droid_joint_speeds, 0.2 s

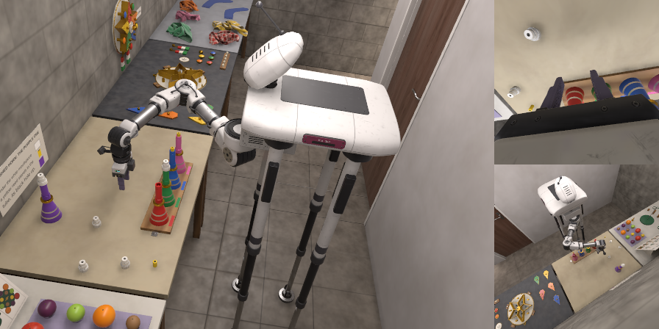R joints 47 103 -92 115 -79 83 -115, 674 85 160, -1 0 -100, 4 -100 0, 50. Torso joints 664. Base. Camera 197 1242 1301, 0 -77 -63, -99 -10 12

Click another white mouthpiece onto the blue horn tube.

[-0.60, -0.18, -0.26, -0.55, -0.20, -0.09, -0.06, 0.54, 0.000, 0.000, 0.000, 0.00]
